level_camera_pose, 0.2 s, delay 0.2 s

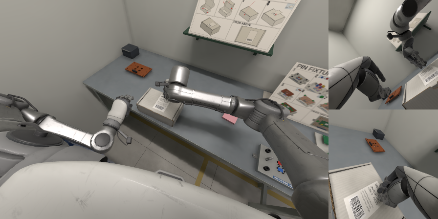R 14 523 459, -11 99 -12, -7 11 99, 0, tips 17 42 134, 26 57 136, 7 56 135, -11 58 132. L -167 462 366, 9 60 79, -25 79 -56, 10, tips 15 -32 134, 16 -69 136, 7 -47 80, -11 -43 71. Base. Head 16 55. Camera 1438, 0 82 57, 100 0 0
R504631365489599488493511599000t500500500i500500500m500500500r500500500 L458616341509560579475579444010t500500500i500500500m500500500r500500500 B500500500 E500500

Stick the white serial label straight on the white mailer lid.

R516619350490599501499499600083t493459500i500542500m500544500r500542500 L458613341509560580475579444034t497517500i500482500r500500499
